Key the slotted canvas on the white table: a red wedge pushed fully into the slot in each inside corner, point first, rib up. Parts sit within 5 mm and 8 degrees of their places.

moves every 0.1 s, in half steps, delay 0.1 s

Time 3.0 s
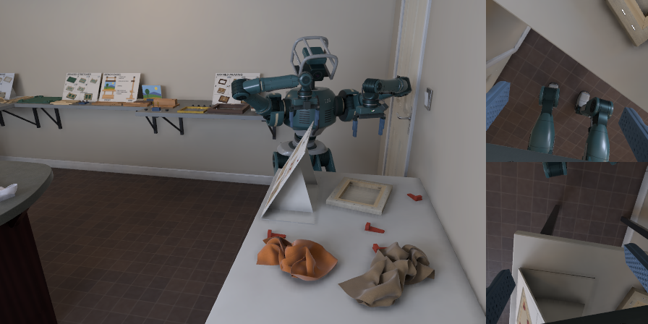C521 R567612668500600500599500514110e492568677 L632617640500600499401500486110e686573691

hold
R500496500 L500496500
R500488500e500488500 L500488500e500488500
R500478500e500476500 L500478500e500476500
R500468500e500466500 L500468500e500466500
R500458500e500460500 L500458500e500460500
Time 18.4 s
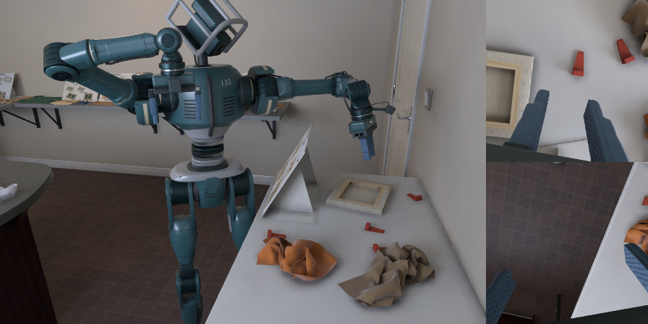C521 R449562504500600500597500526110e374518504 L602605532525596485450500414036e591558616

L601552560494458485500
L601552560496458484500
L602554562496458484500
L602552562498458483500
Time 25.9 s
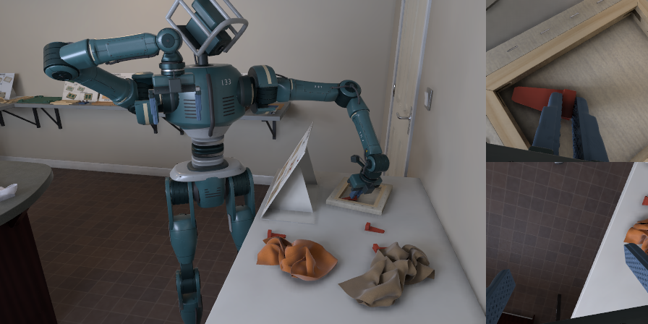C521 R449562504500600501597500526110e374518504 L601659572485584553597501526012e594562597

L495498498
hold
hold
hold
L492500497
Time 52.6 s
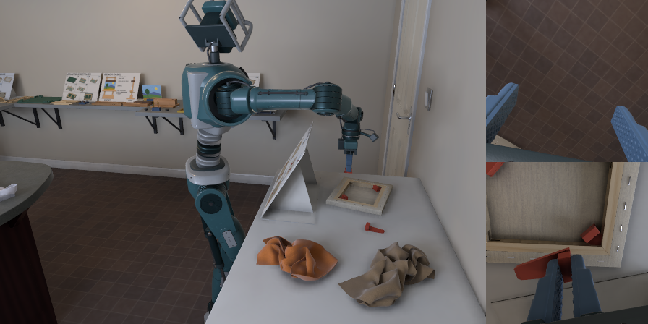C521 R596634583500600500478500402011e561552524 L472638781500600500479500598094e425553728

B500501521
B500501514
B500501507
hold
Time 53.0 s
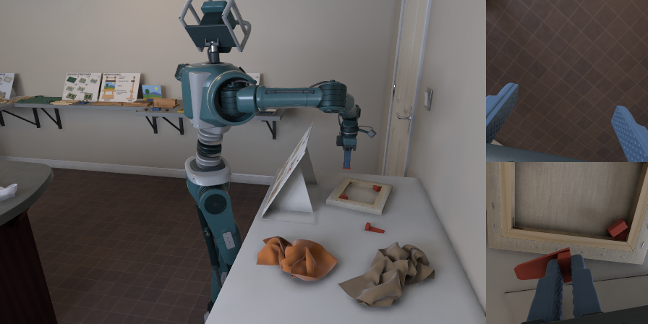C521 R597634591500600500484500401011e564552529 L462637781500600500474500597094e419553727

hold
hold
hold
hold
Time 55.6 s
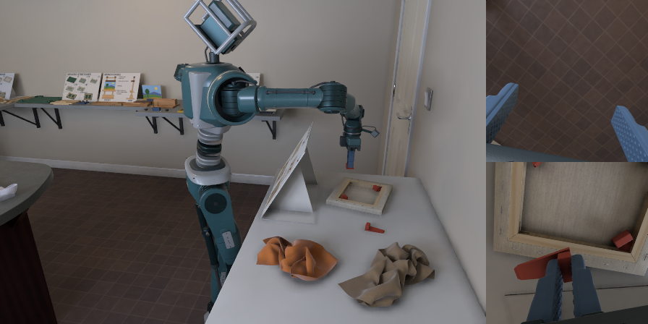C521 R603637591500600500498500400011e565555532 L462637781500600500474500597094e419553727

R554574500500446500500
R537570501499460498500
R521554501499478498500
R510534499
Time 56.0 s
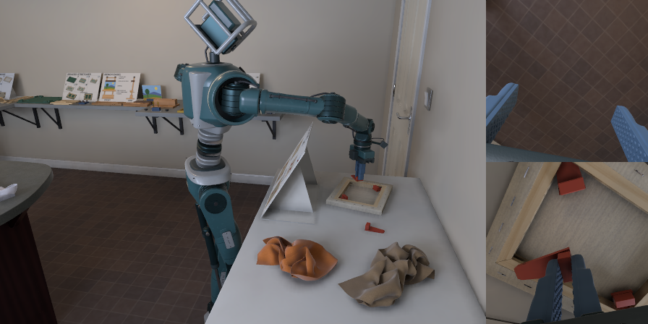C521 R612651592500600500527500404011e566565541 L462637781500600500474500597094e419553727

R504516499
hold
hold
hold
R501514498500502500509
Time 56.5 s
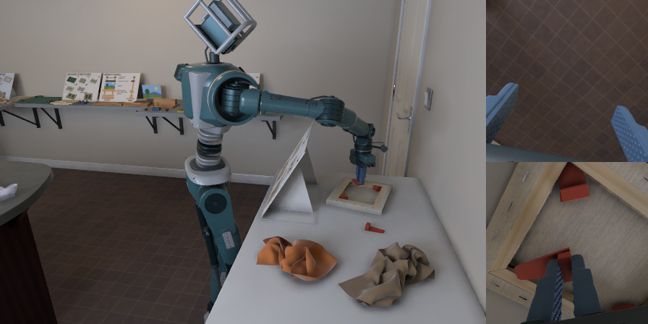C521 R612653592500600500528500404011e566567541 L462637781500600500474500596094e419553727

R501528496499504498500
R501534496
R501528498499502498509
R500524500502500499509
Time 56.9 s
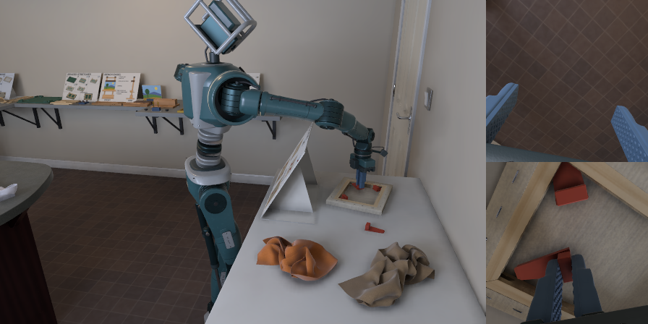C521 R613659591501600500526499403011e565570543 L462637781500600500474500597094e419553727

R500518500
R500510500500500500509
R500506500500500500509
hold
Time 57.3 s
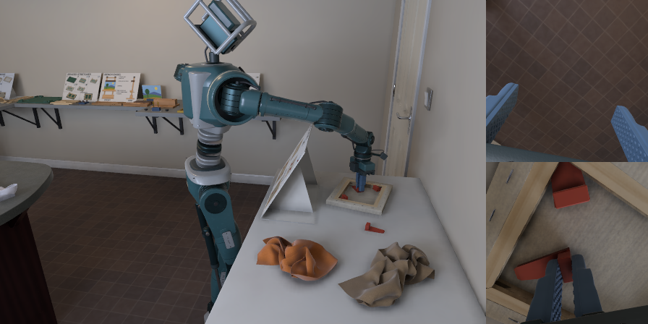C521 R613661591501600500526500403012e565571543 L462637781500600500474500596094e419553727

R498506501500500500509
hold
hold
R500506500
R500508500
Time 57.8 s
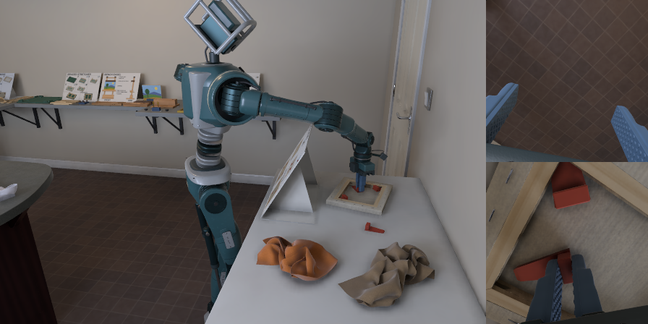C521 R613661591501600500526500403012e565572543 L462637781500600500474500597094e419553727

hold
hold
R496498501
R495490503
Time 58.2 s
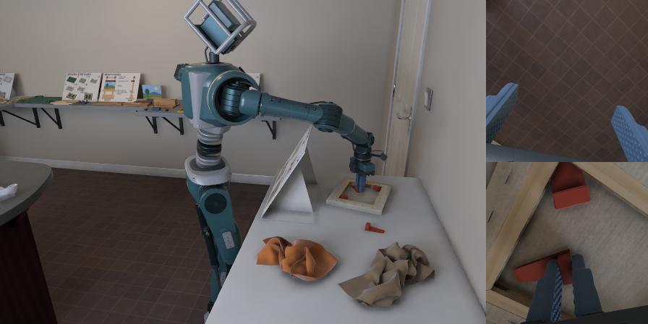C521 R613661591501600500526500403012e565572543 L462637781500600500474500597094e419553727

R496488509
R496492516
hold
R499500504
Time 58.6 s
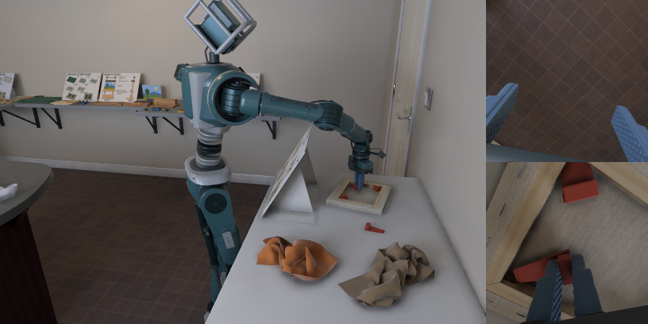C521 R611660593501600500526500403012e565571544 L462637781500600500474500597094e419553727

hold
hold
R500502500
hold
R499502498
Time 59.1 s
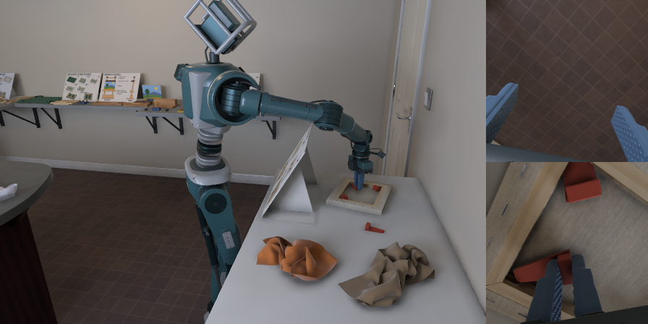C521 R612660593501600500526500403012e565571544 L462637781500600500474500596094e419553727

hold
hold
hold
R498500509
R496500517
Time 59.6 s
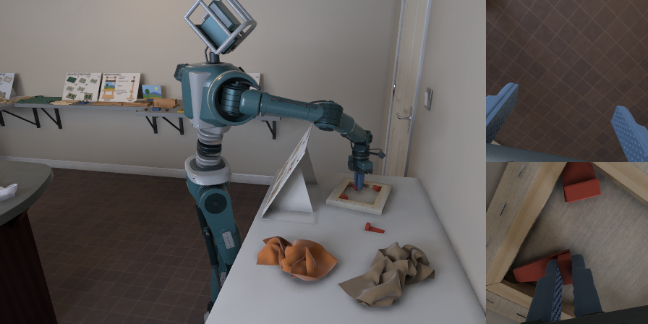C521 R611660593501600500526500403012e565571544 L462637781500600500474500596094e419553727

R494502524
R493502522
R493502522
R495502520
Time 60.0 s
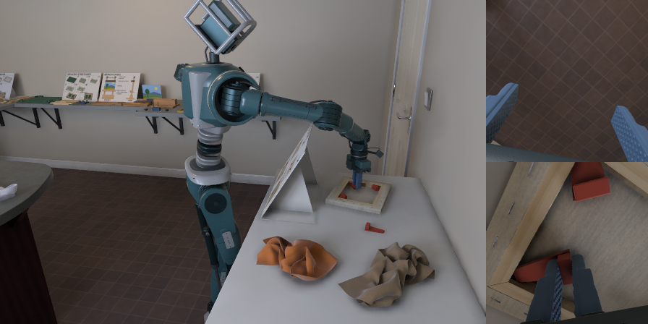C521 R610660598501600500526500403012e565571547 L462637781500600500474500597094e419553727

R497502513
hold
R501502502
hold
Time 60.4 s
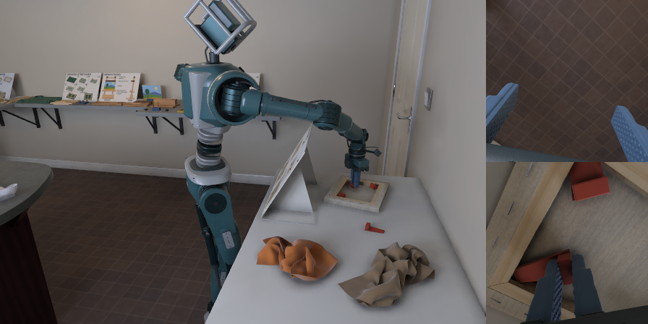C521 R610660600501600500526500403012e565572548 L462637781500600500474500597094e419553727

hold
R501500496
R502500491
R503500489
R502500493
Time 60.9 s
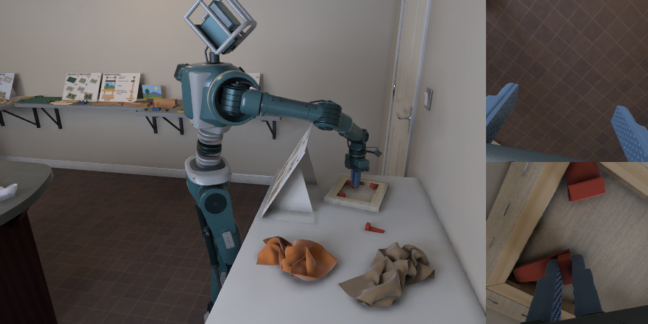C521 R610660599501600500526500403012e565571548 L462637781500600500474500597094e419553727

hold
hold
R501498498
hold
hold
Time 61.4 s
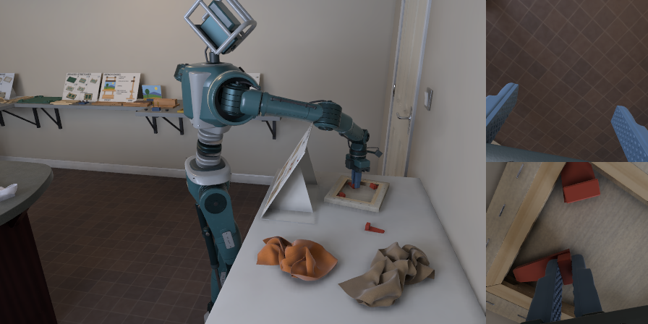C521 R610660598501600500526500403012e565571547 L462637781500600500474500597094e419553727

hold
R498498507
R496498516
R495500520
R496500516
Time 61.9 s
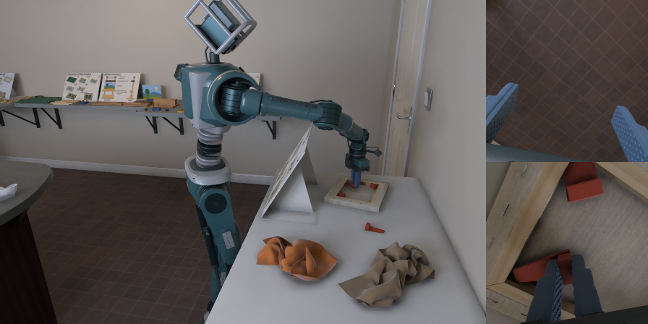C521 R610660599501600500526500403012e565571548 L462637781500600500474500597094e419553727

R496500509
hold
hold
hold
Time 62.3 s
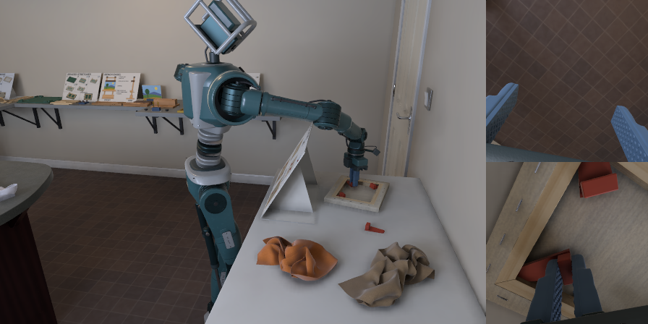C521 R609660602501600500526500403012e565571549 L462637781500600500474500597094e419553727

R500500506
R497502513
R496502517
R496500516
R496500509
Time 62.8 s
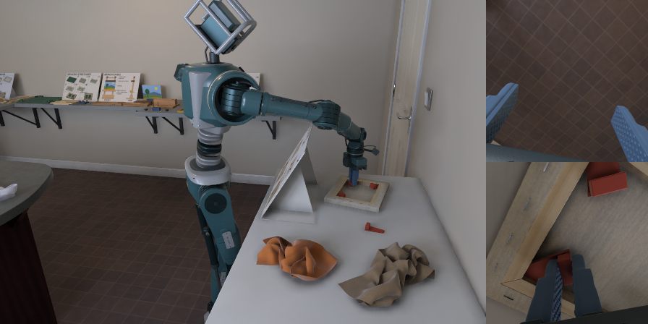C521 R609660604501600500526500403012e565572552 L462637781500600500474500597094e419553727

hold
hold
R500500500500500500510
R500500500500500500507
hold
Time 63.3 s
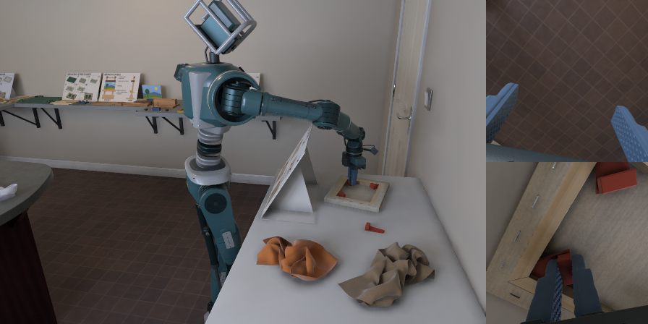C521 R608660605501600500526500403012e565572552 L462637781500600500474500597094e419553727

hold
R500498500
R500488500
R501478502500500500540
R500478506500500500540
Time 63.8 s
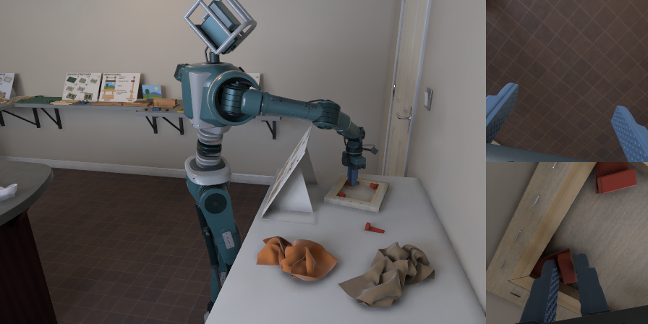C521 R608659605501600500526500403019e565571552 L462637781500600500474500597094e419553727

R497488511500500500540
R495494520500500500540
R492498527500500500540
R493500531500500500540
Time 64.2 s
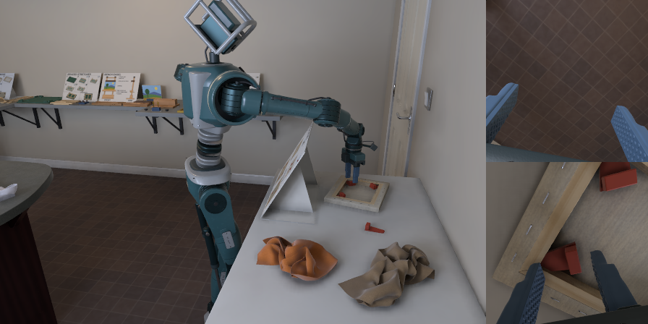C521 R607656608501600500526500403056e566570553 L462637781500600500474500597094e419553727

R492502531500500500540
R492500527500500500535
R494500524500500500530
R497500513
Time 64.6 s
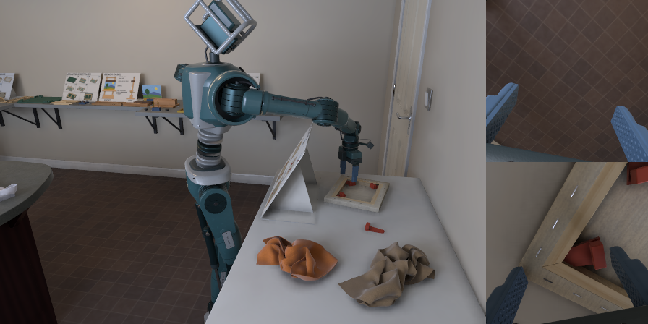C521 R606656614501600500526500403092e565571558 L462637781500600500474500597094e419553727

hold
R500500500
R500502500
R500514500
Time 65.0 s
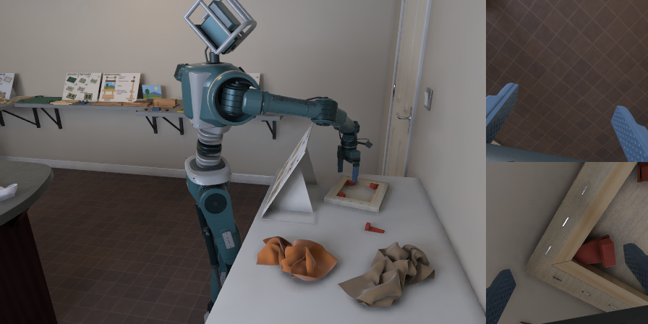C521 R605656615501600500526500403109e565571559 L462637781500600500474500597094e419553727

R500526500
R500526500
R500518500
R500508500
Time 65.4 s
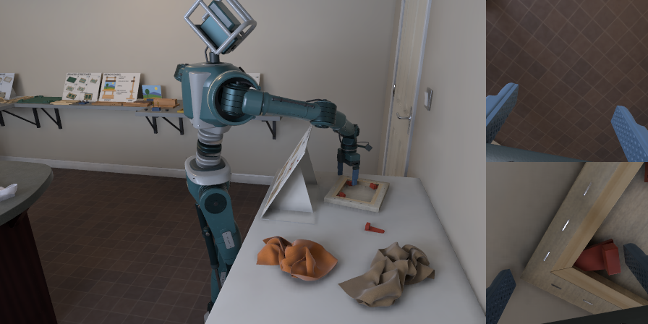C521 R606660615501600500526500403109e564574560 L462637781500600500474500597094e419553727

hold
hold
R500500500500500500473
hold
hold
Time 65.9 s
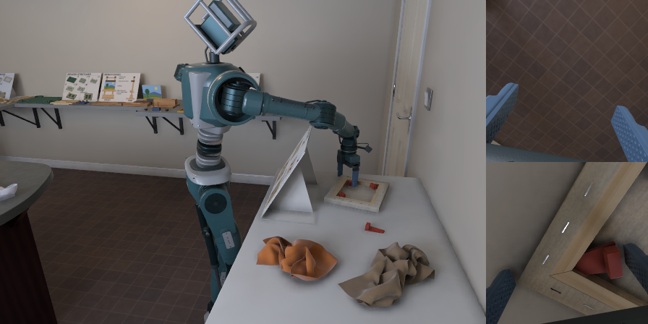C521 R606661615501600500526500403104e564574560 L462637781500600500474500597094e419553727

hold
hold
hold
hold
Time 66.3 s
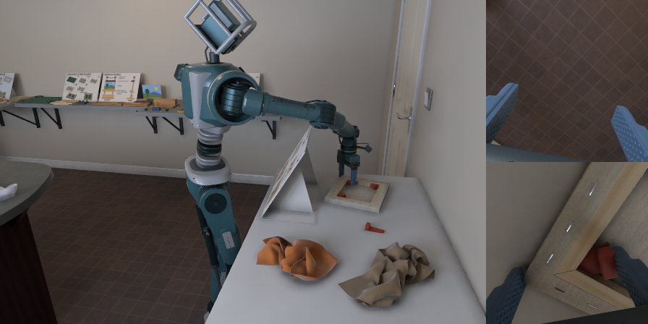C521 R605661615501600500526500403085e564574560 L462637781500600500474500597094e419553727

hold
R500500500500500500510
R500500500500500500509
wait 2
R500492500
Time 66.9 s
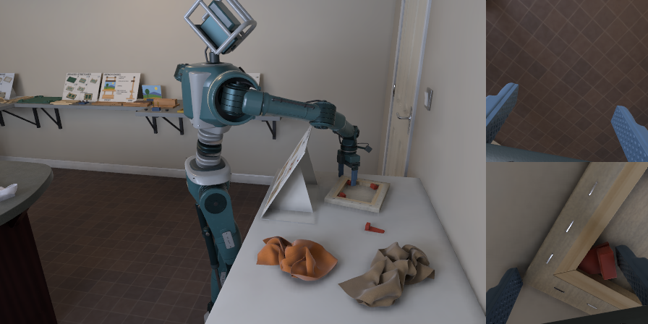C521 R606661615501600500526500403094e564574560 L462637781500600500474500597094e419553727

R500478500
R500462500
R500446500e509458485
R499448488500500500460
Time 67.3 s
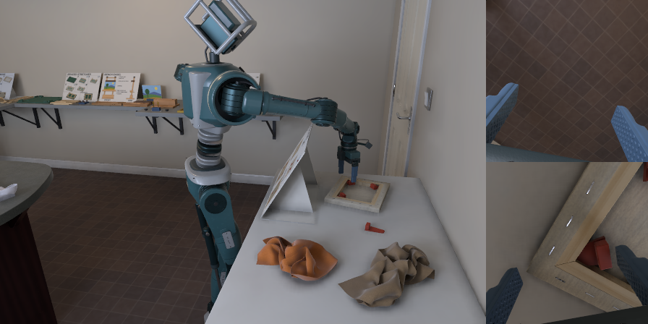C521 R605654615501600500526500403094e565569558 L462637781500600500474500597094e419553727

R498462469501500502460
R495478439501494502460
R495480408500486500460
R491482387500476500464
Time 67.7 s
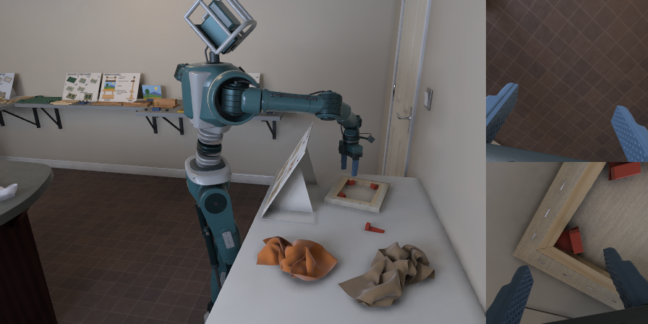C521 R605648604501600500530500405063e566562545 L462637781500600500474500597094e419553727

R489484379501470502500
R489488379499464502500
R489492379499462502500
R489496379501460502500
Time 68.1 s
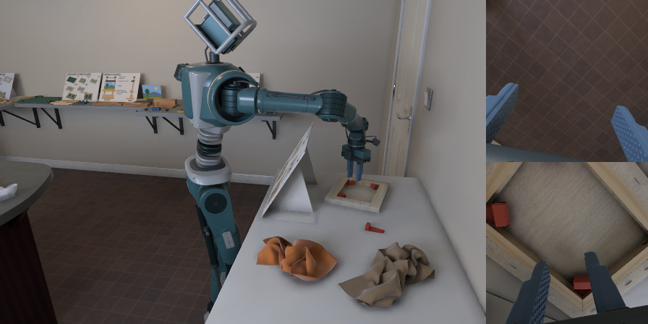C521 R603645578501600500553500415036e562559523 L462637781500600500474500597094e419553727

R489498379501460502500
R491500378498460501500
R491504378498460501500e452490426
R490508381501462502500
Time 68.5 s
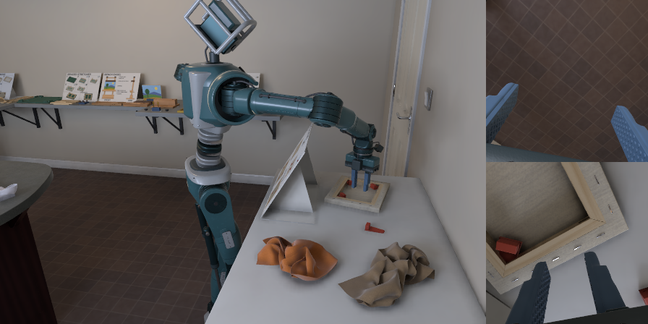C521 R601645553501600500575500434036e552557505 L462637781500600500474500597094e419553727

R489512379501466502500
R491516387498472501500
R492518399498482501500
R494518423500490500500
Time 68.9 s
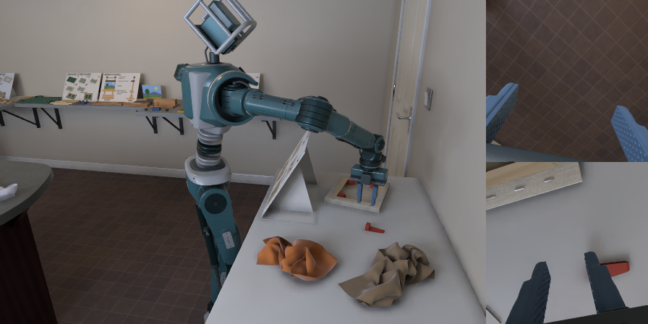C521 R600648529500600500587500450036e542558494 L462637781500600500474500596094e419553727

R495516450
R497510474
hold
hold
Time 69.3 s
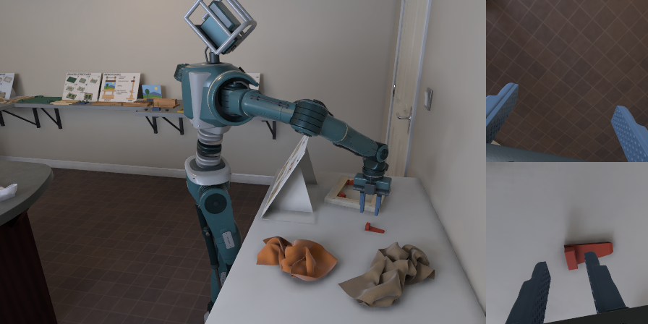C521 R599650522500600500587500452036e540559491 L462637781500600500474500596094e419553727

hold
R498506494
R497514488498502501500
R494528485498504501500
R495536487
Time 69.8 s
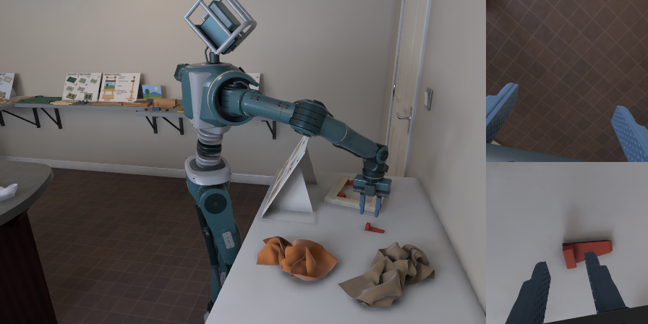C521 R598652520500600500587500451036e540560491 L462637781500600500474500597094e419553727

R496540491500502500500
R499536496
R499522498
R500510500500500500464
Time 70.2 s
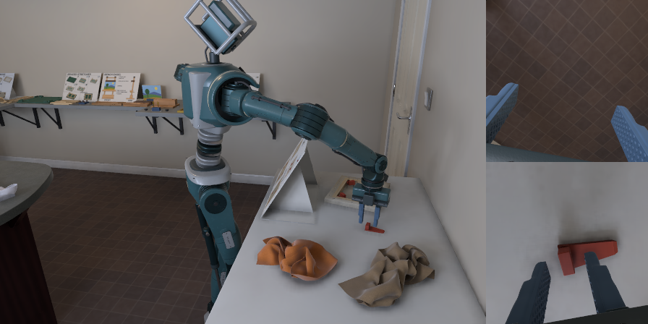C521 R598660519500600499586500450036e541563493 L462637781500600500474500597094e419553727

R500506500
R500506500
R502504499
hold
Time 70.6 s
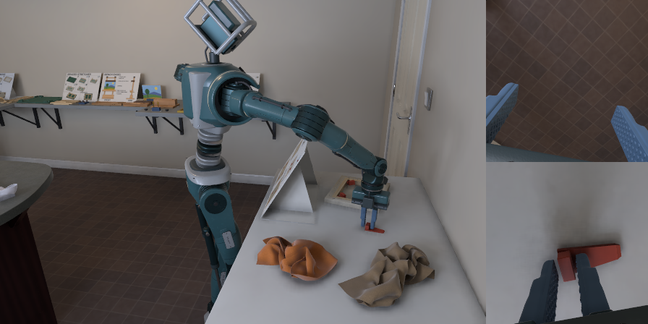C521 R598661519500600499586500449012e541563493 L462637781500600500474500597094e419553727

hold
R500500500
R500494500
R500484500
R500466500e494482491
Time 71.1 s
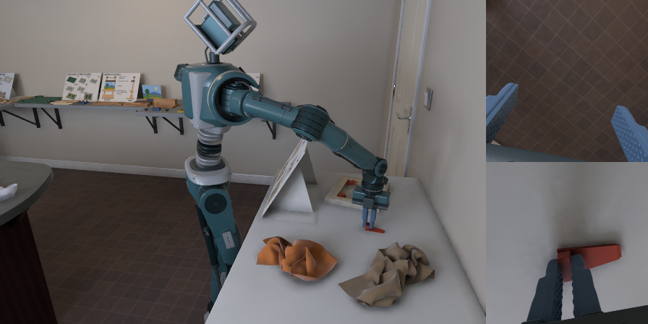C521 R598660519500600499586500450011e541563493 L462637781500600500474500597094e419553727

R500454500e491476490
R501454502
R500462500
R498478501
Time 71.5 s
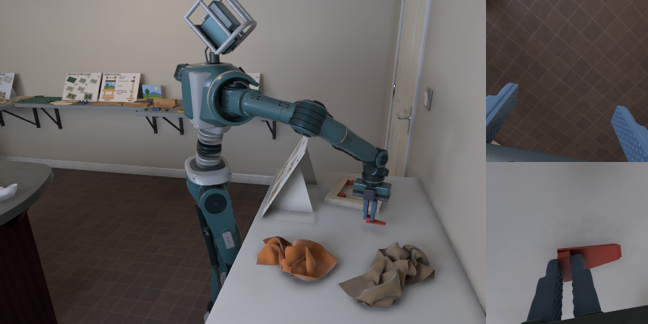C521 R598651519500600499586500450011e539558490 L462637781500600500474500596094e419553727

hold
hold
hold
R506492521500502500507
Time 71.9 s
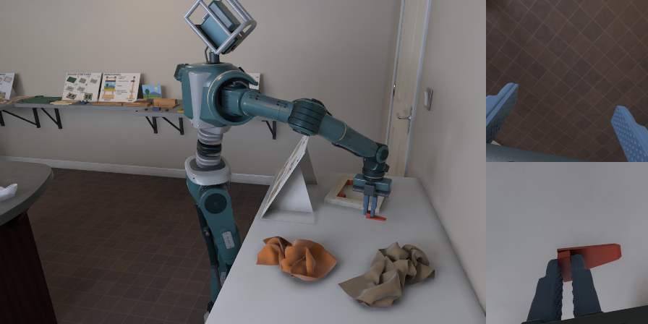C521 R598650519500600499586500449011e538558490 L462637781500600500474500597094e419553727

R508482547500508500500
R515478583500524500500
R520480608500542500500
R523488626500556500500
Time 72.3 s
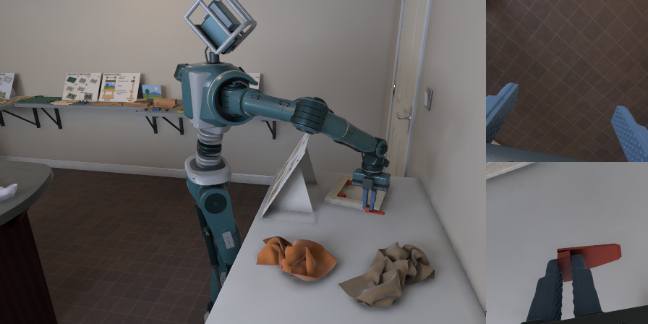C521 R600646531500600500580500440011e545557496 L462637781500600500474500597094e419553727

R521496629500562500500
R521508627499564498500e560506581
R521518623501562498500e556510587
R520528610501550498500e547516587
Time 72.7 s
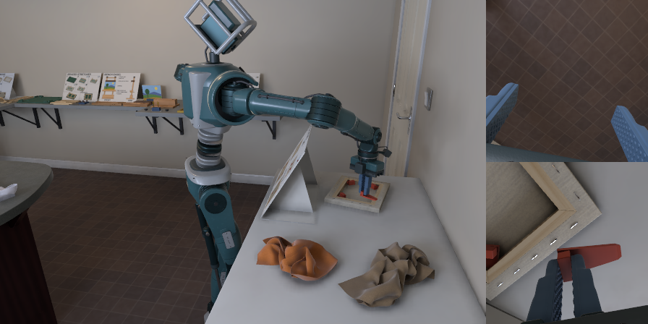C521 R604646554499600499551500414011e554558508 L462637781500600500474500597094e419553727

R517532591502534499500
R510532562500516500500
R507524533
R504512514
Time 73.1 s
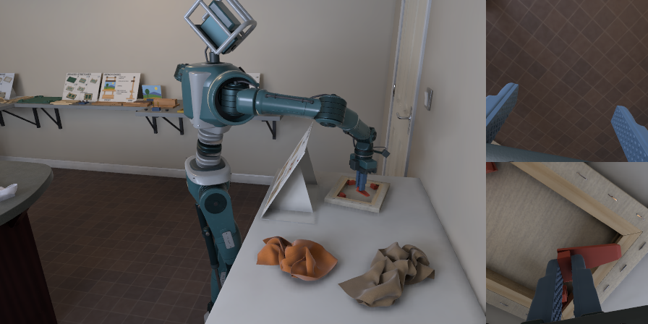C521 R607653575499600500527500404011e562563525 L462637781500600500474500596094e419553727

R501504504
hold
hold
R499500498500502500500
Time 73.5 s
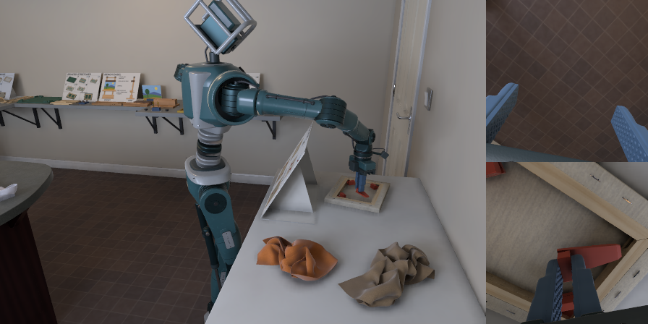C521 R607654576500600500527500404011e563563526 L462637781500600500474500597094e419553727

hold
R501508498500500500509
R500522494
R500532494500500500509
